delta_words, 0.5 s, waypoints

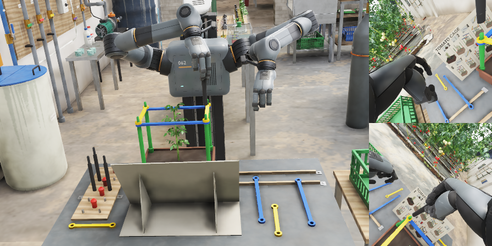R 34 424 1351, 1 100 -6, 20 -6 -98, 5, tips 17 34 122, 24 56 124, 6 57 124, -14 43 56. L 225 560 1341, 0 100 0, 26 0 97, 14, tips 17 -25 108, 26 -68 109, 6 -44 75, -13 -41 67. Base. Camera 910, -3 40 91, 100 8 0

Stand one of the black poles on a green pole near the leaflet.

R left 2 down 4 tipaway 0 close 5t503527488i499485493m500486493r500500500 L left 1 open 1t500501500i500500501m500500500r500500500 B500500500
